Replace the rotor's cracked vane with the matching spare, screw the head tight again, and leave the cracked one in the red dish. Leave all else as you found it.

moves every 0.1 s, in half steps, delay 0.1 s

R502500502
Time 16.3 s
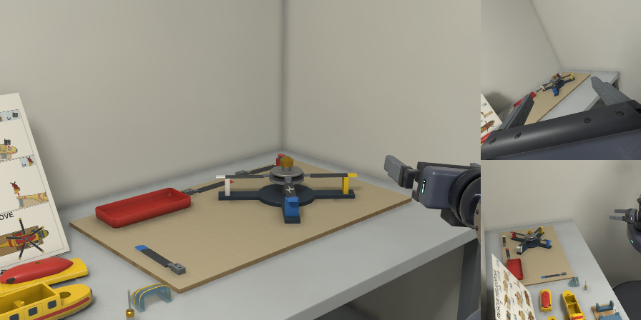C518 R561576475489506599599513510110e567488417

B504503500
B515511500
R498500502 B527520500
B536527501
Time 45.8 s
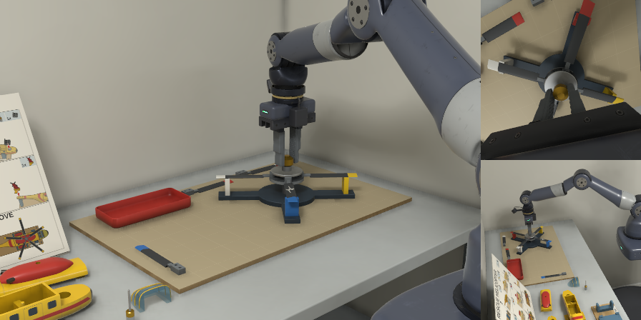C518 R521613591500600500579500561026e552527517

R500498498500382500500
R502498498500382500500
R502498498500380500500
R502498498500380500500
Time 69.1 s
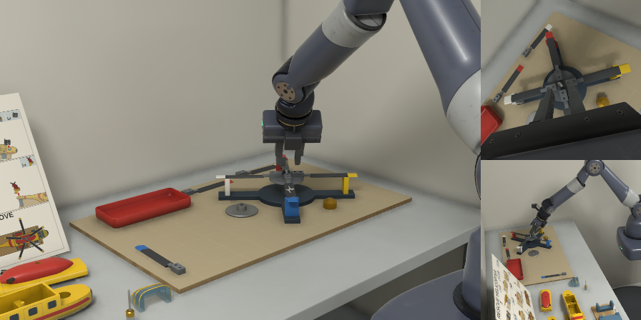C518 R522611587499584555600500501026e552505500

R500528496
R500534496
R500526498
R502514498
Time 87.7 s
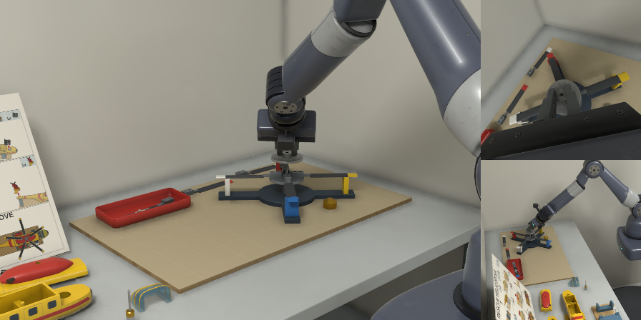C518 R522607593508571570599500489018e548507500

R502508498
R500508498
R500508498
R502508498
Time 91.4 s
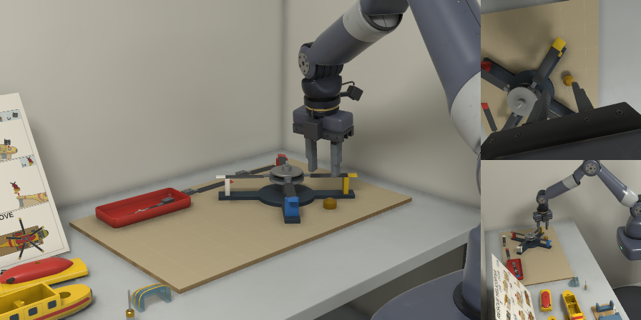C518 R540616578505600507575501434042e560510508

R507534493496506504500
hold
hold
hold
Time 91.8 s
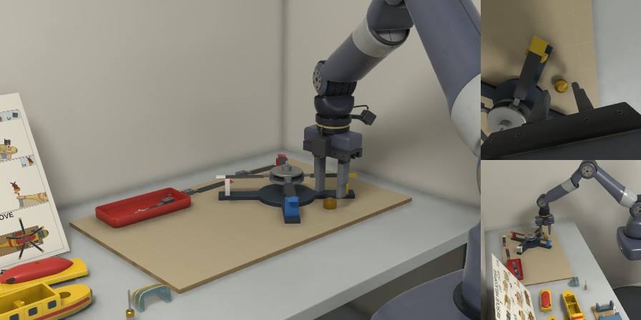C518 R542624576500600500570500429042e562514512

R500514498
R500528498
R500532498
R500526498
R500516498
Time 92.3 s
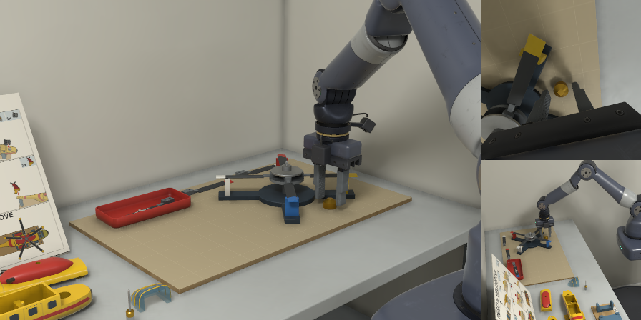C518 R542629576500600500570500429042e561517514

hold
hold
R502496498500500500460
R502498498500500500460
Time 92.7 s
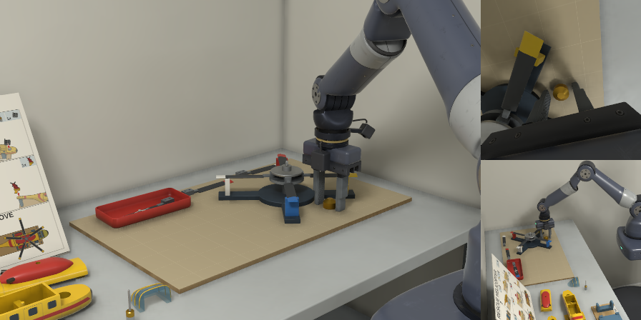C518 R542631576500600500570500429042e561518514

R500498500500500500460
R500498500500500500467
hold
hold
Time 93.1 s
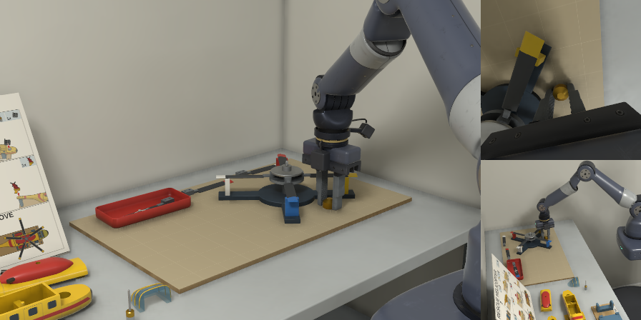C518 R542631576500600500570500429026e561518514

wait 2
R500480498
R498458500
R491432505500498500500
R481414514500496500500
R461414528500494500500
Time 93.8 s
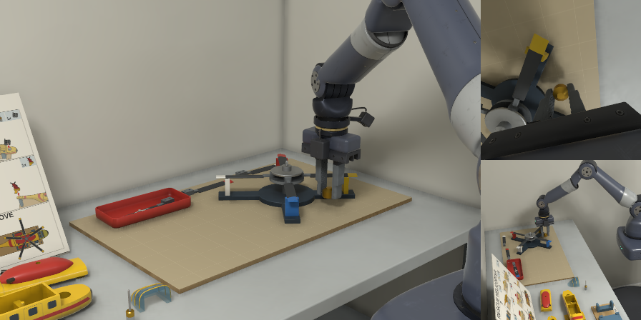C518 R541623577500600500570500429026e561514512

R446426541500492500500
R433452548500492500500
R431476552500492500500
R446502541500492500500
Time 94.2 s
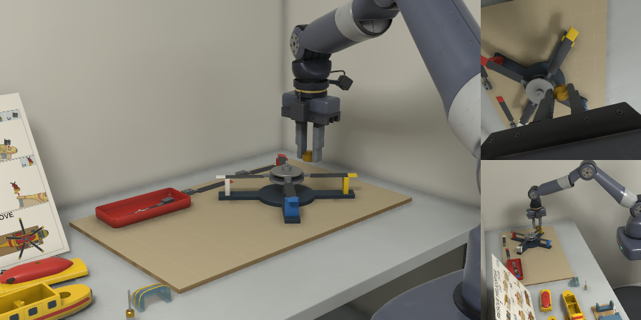C518 R530608585500600500574500433026e557516512

R467518525
R487516509502498502500
hold
hold
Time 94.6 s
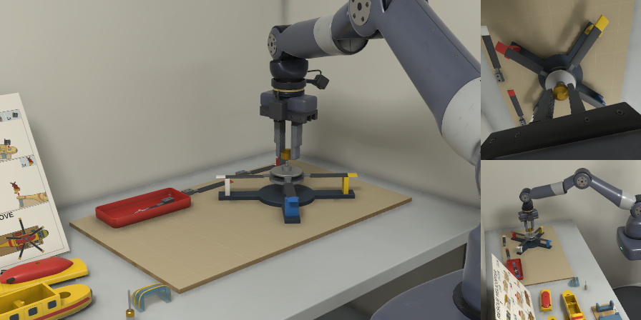C518 R522610591500600500577500436026e552526516

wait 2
R500498498
R498500498
R498504498
R500508498
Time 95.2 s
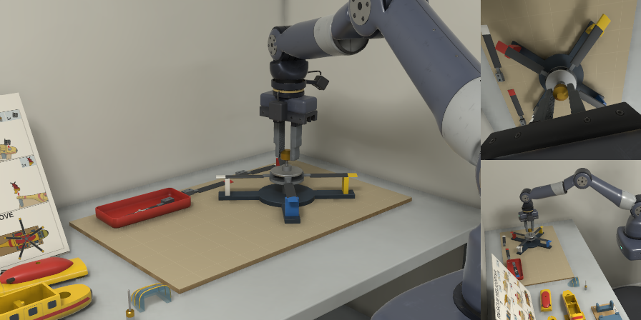C518 R521610591500600500577500436026e552526516

R502510498
R502508498
R502508498
R502508498
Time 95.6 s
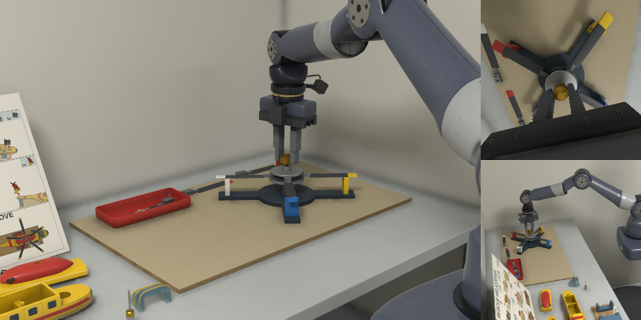C518 R521612591500600500577500436026e552527517

R502498498
hold
hold
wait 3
R500498498500546500500
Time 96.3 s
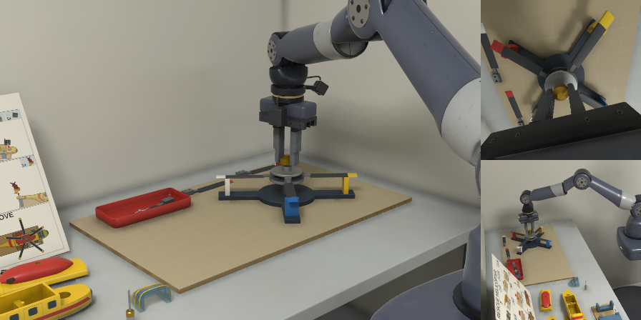C518 R521613591500600500577500436026e552527517

R500498498500592500500
R500498498500608502500
R502498498500608502500
R502498498500610500500
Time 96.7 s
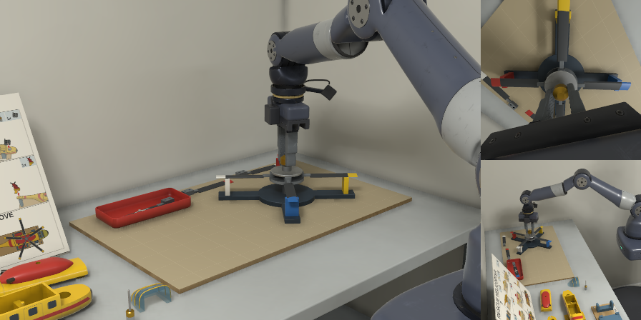C518 R521613591500600500522500402026e552527517

R502498498500610500500
R500498498500610502500
R500498498500610502500
R500498498500612502500
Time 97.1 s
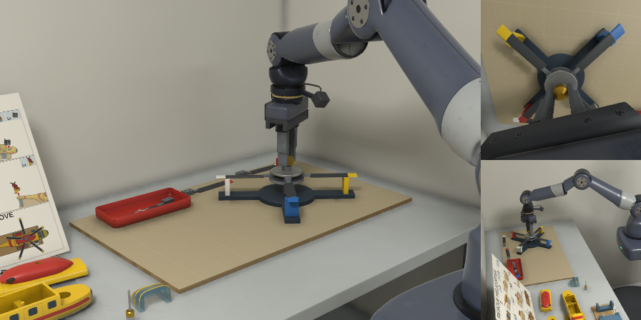C518 R521613591500600500444500417026e552527517

R502498498500612502500
R502498498500610502500
R502498498500612502500
R500498498500612502500
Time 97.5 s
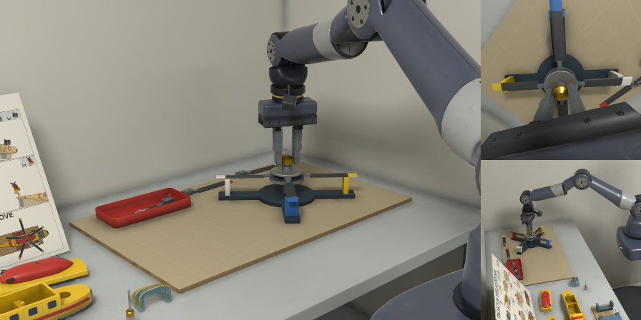C518 R521613591501600500401501486026e552527517

R500498498500610502500
R500498498500612502500
R502498498500608502500
R502498498502608502500
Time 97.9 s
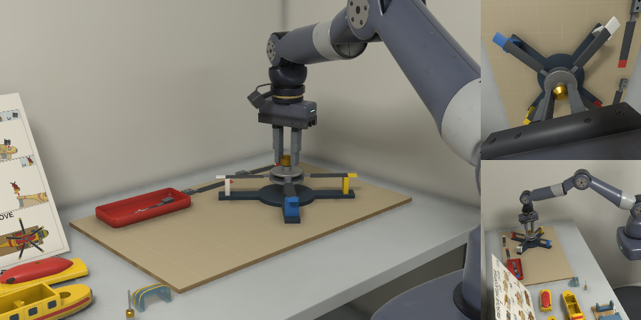C518 R521613591501600500423501564026e552527517

R502498498502610502500
R502498498502612502500
R502498498500610502500
R502498498500610502500
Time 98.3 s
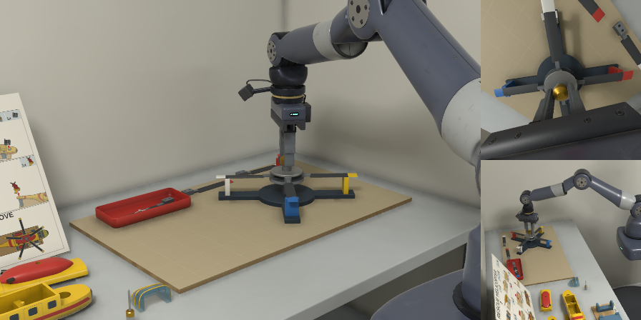C518 R521613591500600500494500600026e552527517

R502498498500612500500
R502498498500612500500
R500498498500602500500
R500498498500566500500
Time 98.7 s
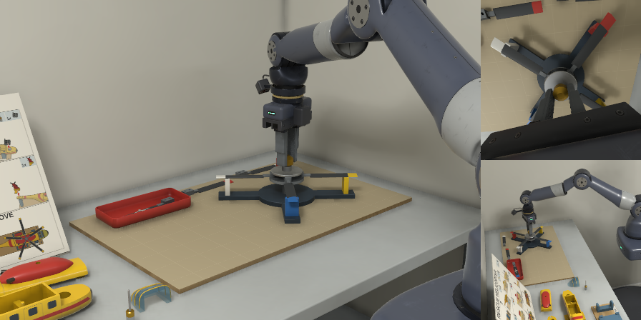C518 R521613591500600500569500572026e552527517

R502498498500524500500
hold
hold
R502498498500500500510
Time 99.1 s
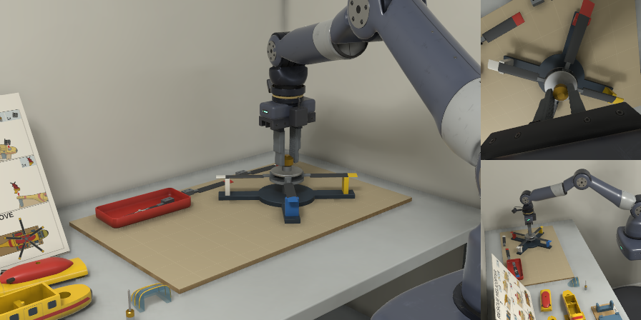C518 R521613591500600500582500557026e552527517

R502498498500500500509
hold
R500500500
R500500500500492500500
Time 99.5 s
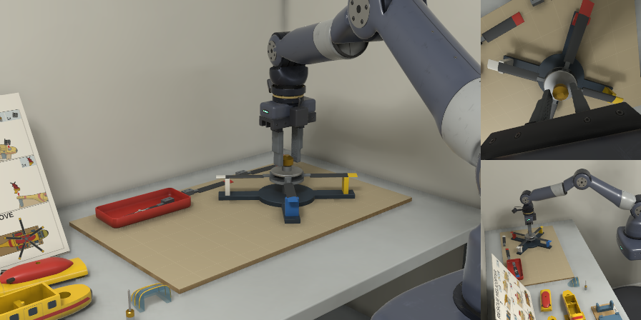C518 R522613591500600500582500557035e552527517

R500498498500454500500
R500498498502412500500
R500498498502392500500
R502498498500390500500
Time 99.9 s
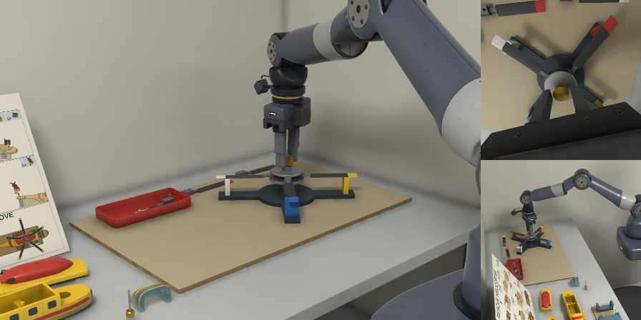C518 R521613591500600501550499587035e552527517

R502498498500388500500
R502500498500390500500
R500498498500390498500
R500498498500388498500
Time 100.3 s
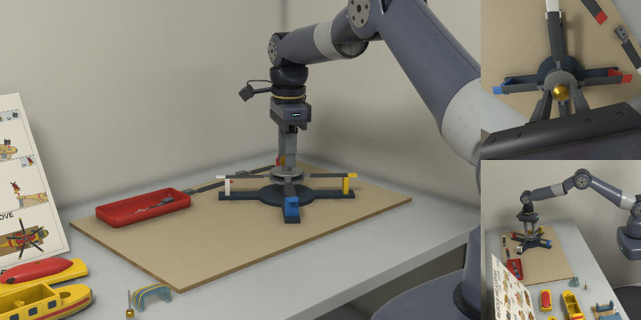C518 R521613591500600500469500595035e552527517

R500498498500390500500
R502500500500388500500
R502498500500390500500
R502498498500390500500
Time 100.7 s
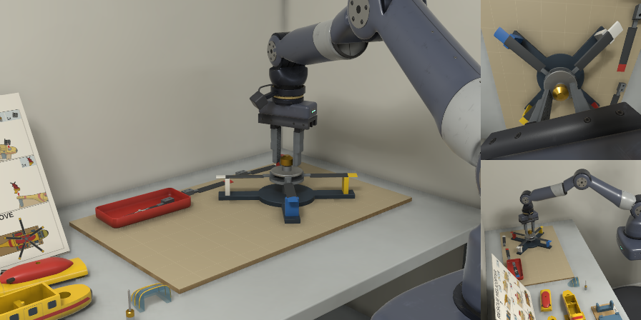C518 R521613591500600500409500541035e552527517

R502498498500388500500
R500498498502388500500
R500498498502390500500
R500498498500388498500
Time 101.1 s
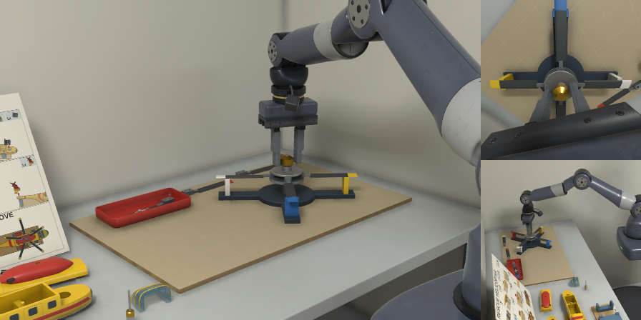C518 R521613591499600500408500460035e552527517

R502500498500388498500
R502500498500390500500
R502496500500390500500
R500498500500388500500
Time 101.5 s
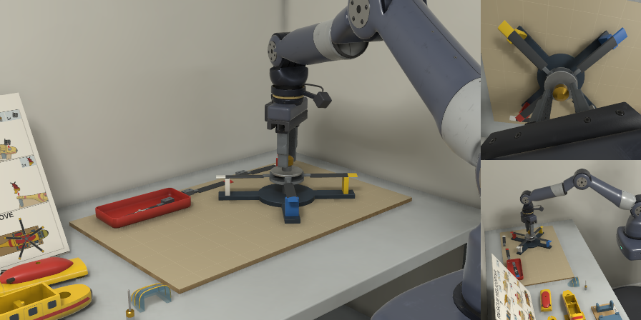C518 R521613591500600500468500405035e552527517

R500498498502388500500
R502498498502388500500
R502498498502390498500
R502500498500390498500
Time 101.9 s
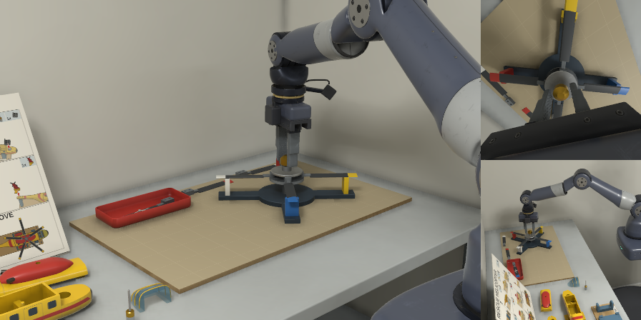C518 R522613591500600500550500413035e552527517

R500498498500390500500
R500498498500390500500
R500498500502390500500
R500498500502398500500
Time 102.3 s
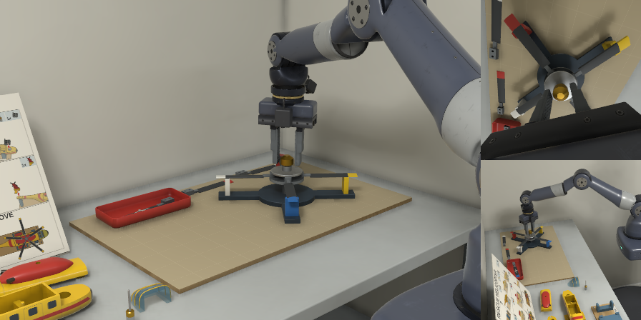C518 R521613591500600500598500478035e552527517

R502498498500434500500
R502498498500476500500
hold
R502498498500500500465
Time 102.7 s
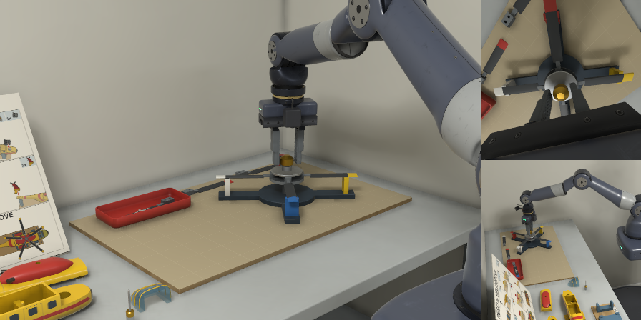C518 R521613591500600500598500518035e552527517

hold
hold
hold
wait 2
R500498498500550500500
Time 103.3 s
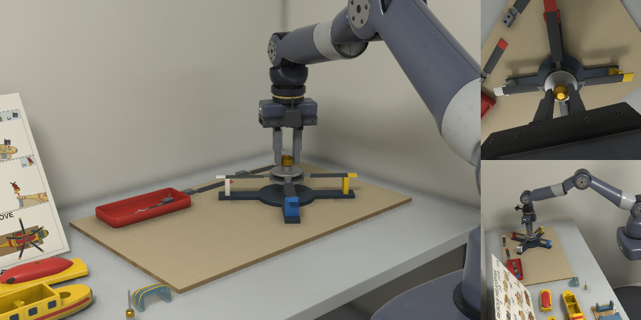C518 R521613591500600500598500518027e552527517

R500498498500600500500
R500500498500620500500
R502500498500620500500
R502500498500620502500
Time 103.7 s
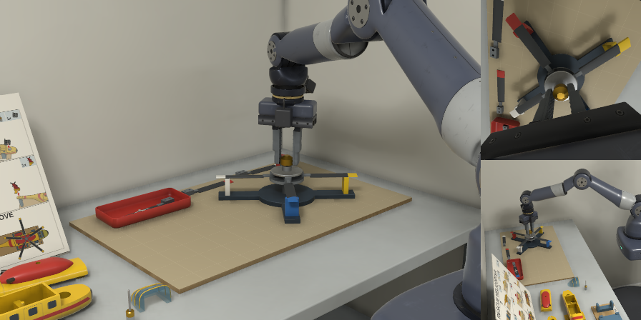C518 R521613591500600500592500460027e552527517

R502500498500620502500
R502500498500620502500
R500500498500622502500
R500500498500622502500
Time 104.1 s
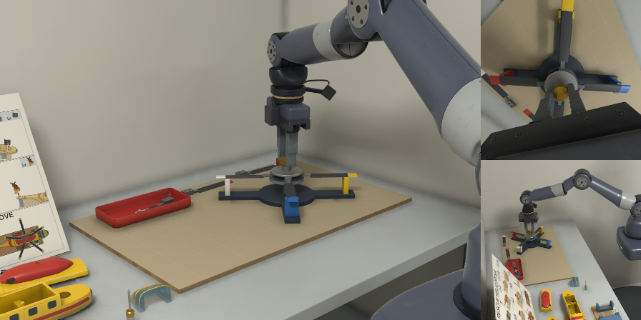C518 R521613591500600500526500403027e552527517

R500500498500618502500
R502500498500618502500
R502500498500620502500
R502500498500620502500
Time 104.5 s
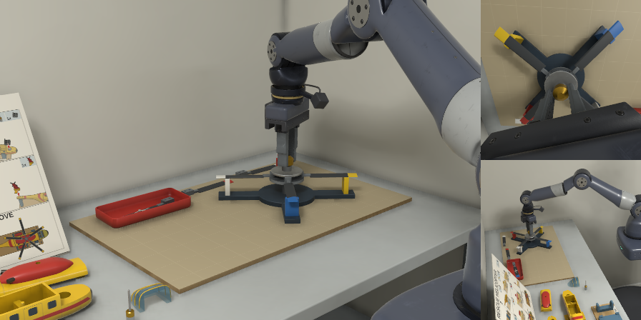C518 R521613591500600500440500420027e552527517

R500500498500620502500
R500500498498620502500
R500500498500618502500
R502500498500620502500
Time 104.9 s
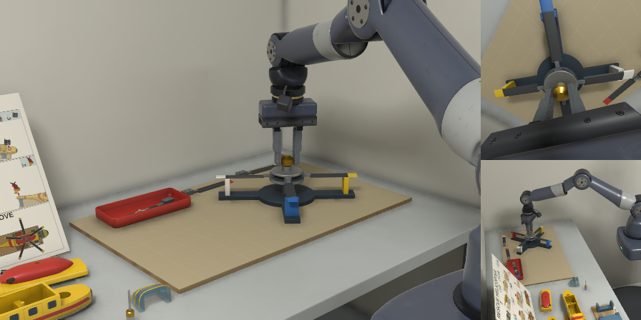C518 R521613591501600500400501497027e552527517

R502500498500620502500
R502500498500620502500
R500500498500622502500
R500500498500620502500
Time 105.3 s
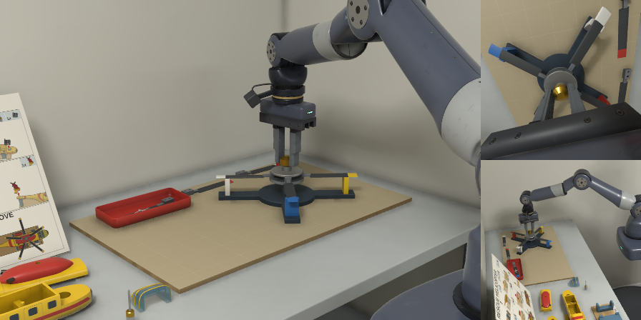C518 R521613591501600500435501576027e552527517

R500500498502620502500
R500500498502618502500
R502500498500618502500
R502500498500620502500
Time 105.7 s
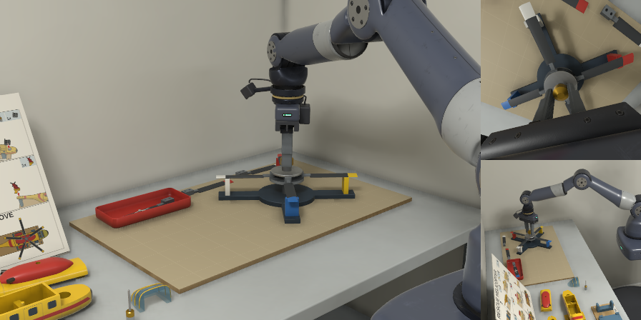C518 R521613591500600500520500598027e552527517

R502500498500614500500
R500500498500568500500
R500500498500526500500
hold
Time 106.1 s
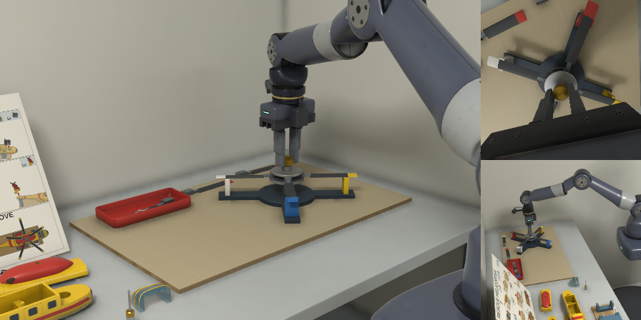C518 R521613591500600500581500559027e552527517

hold
R502500498500498500510
R502500498500498500508
R500498500
